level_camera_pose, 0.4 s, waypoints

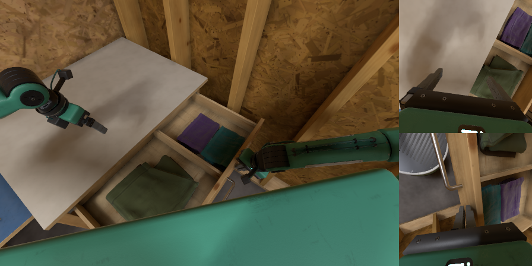R 161 679 286, -33 91 24, -74 -41 54, 4. L -368 476 351, 10 97 23, 93 0 -37, 110. Base. Head -11 56. Camera 767, 0 83 55, 100 0 0
R540670321467591524426459554004 L408619338510597523593500463110 B500500500 E500500

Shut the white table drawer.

R535670325464589527428455553007 B500500499
